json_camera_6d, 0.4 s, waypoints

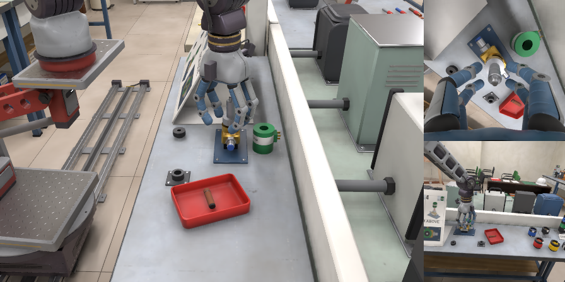R 27 -45 780, 3 84 54, 79 31 -53, 41, tips 19 -28 147, 18 29 147, -18 29 147, -18 -28 147. Base. Camera 463, -2 -84 -54
{"arm": {"position": [0.027, -0.045, 0.780], "rotation": [0.610, -0.445, 0.655, 0.792, 0.311, -0.526], "gripper": 0.041, "thumb": [0.019, -0.028, 0.147], "index": [0.018, 0.029, 0.147], "middle": [-0.018, 0.029, 0.147], "ring": [-0.018, -0.028, 0.147]}, "base": [0.000, 0.000, 0.000]}

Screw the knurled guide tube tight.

{"arm": {"position": [0.043, -0.044, 0.776], "rotation": [-0.260, -0.515, 0.817, 0.965, -0.165, 0.203], "gripper": 0.041, "thumb": [0.019, -0.028, 0.147], "index": [0.018, 0.029, 0.147], "middle": [-0.018, 0.029, 0.147], "ring": [-0.018, -0.029, 0.147]}, "base": [0.000, 0.000, 0.000]}
